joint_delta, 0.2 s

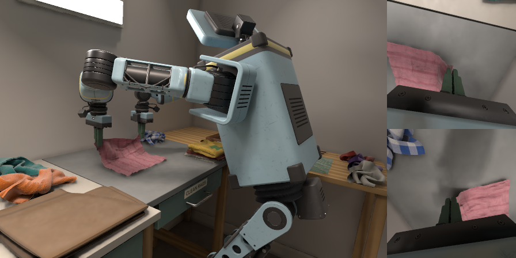R joints 109 -7 -95 52 90 -84 -32, 565 61 902, -1 1 -100, -100 0 1, 2. L joints 122 44 -113 85 98 -74 -51, 562 304 908, 0 1 -100, 100 1 0, 2. Torso joints 436. Base. Camera -325 909 1192, 55 -81 -19, -82 -57 7

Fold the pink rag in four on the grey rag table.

R514517492549512498531501 L529518479542506502523501 B500500500
